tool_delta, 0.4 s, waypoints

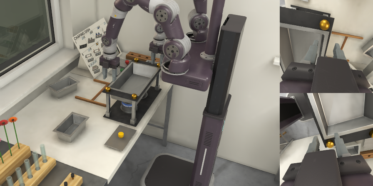R 136 858 1621, 0 100 0, -88 0 47, 44. L -126 854 1424, -1 100 0, -92 -1 38, 44. Base. Camera 1861, 2 55 83, 100 -4 0

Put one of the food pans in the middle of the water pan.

R402546488501500574500 L588531490501499500500 B500500500
